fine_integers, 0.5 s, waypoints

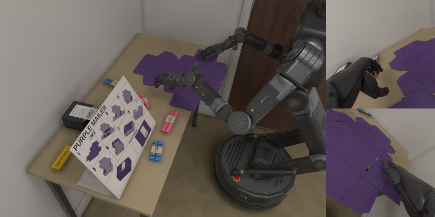R 455 -199 790, 4 1 -100, 96 27 4, 29, tips 56 104 75, 27 143 97, 4 152 103, -18 145 98, -40 123 85. L 584 235 859, 36 -20 -91, -93 -10 -34, 50, tips 15 -13 125, 21 -77 126, 4 -78 125, -12 -78 122, -27 -80 109. Base. Camera 92 1179 1769, 33 -62 -71, -88 -48 1
45522,-19898,79045,18786,24844,487,2888,5588,10360,7455,2685,14301,9699,421,15197,10339,-1753,14478,9780,-4000,12275,8525,58430,23470,85896,-21722,20352,-6140,4982,1456,-1260,12466,2091,-7715,12552,413,-7768,12537,-1239,-7848,12167,-2732,-8041,10930,0,0,0

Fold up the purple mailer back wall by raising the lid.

36672,-13632,78449,16516,26081,1286,2907,5592,10356,7458,2700,14347,9677,422,15308,10185,-1742,14450,9716,-4005,12247,8572,60453,25118,89385,-22581,22702,-12170,4688,1509,-1496,12452,2094,-7704,12547,410,-7761,12539,-1243,-7887,12162,-2713,-8045,10929,3,0,-2
